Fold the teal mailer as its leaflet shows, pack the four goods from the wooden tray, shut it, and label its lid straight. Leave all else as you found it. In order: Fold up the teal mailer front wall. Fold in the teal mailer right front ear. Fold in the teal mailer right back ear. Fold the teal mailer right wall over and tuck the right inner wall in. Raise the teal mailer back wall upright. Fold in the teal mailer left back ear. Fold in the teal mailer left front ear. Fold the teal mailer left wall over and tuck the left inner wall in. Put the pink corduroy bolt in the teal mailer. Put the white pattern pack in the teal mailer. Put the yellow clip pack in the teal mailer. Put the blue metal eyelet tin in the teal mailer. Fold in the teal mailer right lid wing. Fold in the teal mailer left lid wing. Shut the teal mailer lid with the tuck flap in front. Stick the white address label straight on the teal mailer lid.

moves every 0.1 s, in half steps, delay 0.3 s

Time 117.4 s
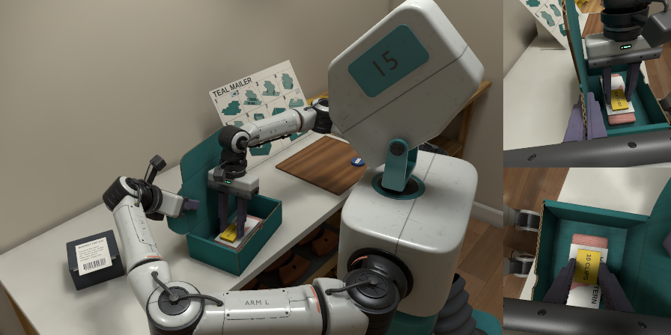C532 R477691477491598485413500550041e544632531 L455665477539561569587500450003e464638366

R502492502
R507456509
R516422523
R534424543500502500500
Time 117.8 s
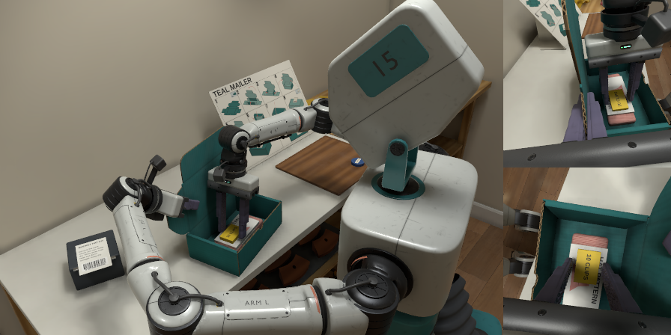C532 R477691477492598485413500550054e544632531 L455665477539561569587500450003e464638366

R552446562500504500500
R564472571500506500500e569488554
R569492576e577498556
R569500578500504498500
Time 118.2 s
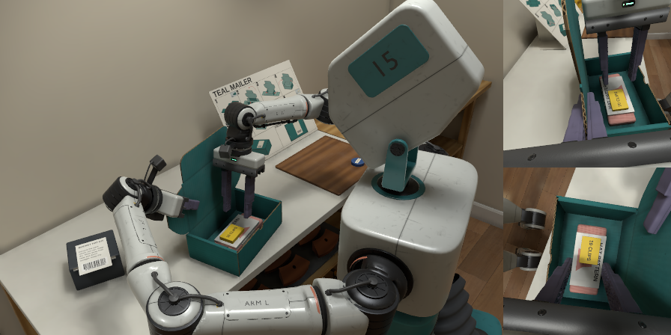C532 R483677484491598485414500550054e549626534 L455665477539561569587500450003e464638366

R569502578500506498510
R569502578500506498500
R571500578502506498500
R571500578502506498500
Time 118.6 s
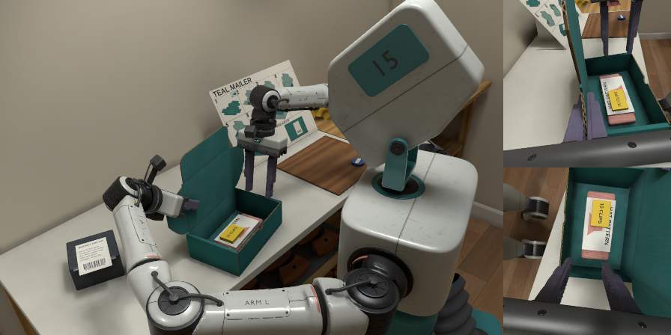C532 R498674501490598485416500554054e566626546 L455665477539561569587500450003e464638366

R571502576500506498500
R575504574500506498500
R576506572500506500500e593514508
R578508567500506500500
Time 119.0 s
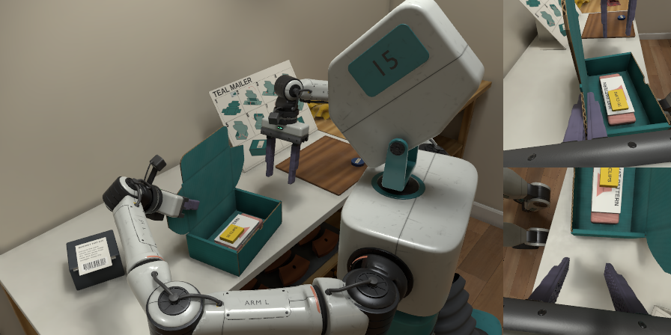C532 R514675519489598486419500558064e585630554 L455665477539561569587500450003e464638366

R580508565500506498500
R582510565502504498500
R582510565502504498500
R580508565500506498500
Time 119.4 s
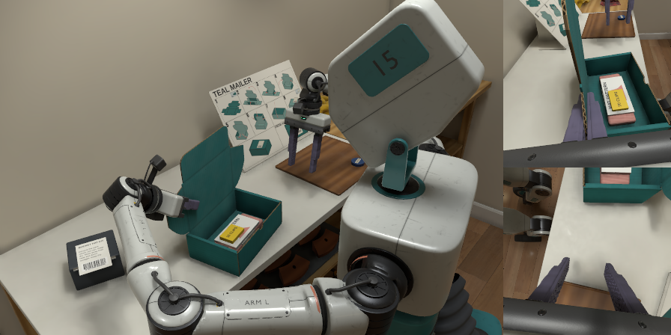C532 R531676534488598486421500562064e607634556 L455665477539561569587500450003e464638366

R580508567500506498500
R582510565502506498500
R582510565502506500500
R582510565500506500500
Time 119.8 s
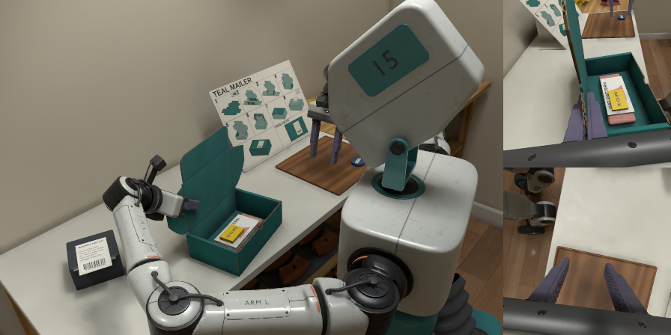C532 R549678549488598486424500565064e625640553 L455665477539561569587500450003e464638366

R580510565500506498500
R580510565502506498500
R576508562502506498500e528514479
R547504536e513510489
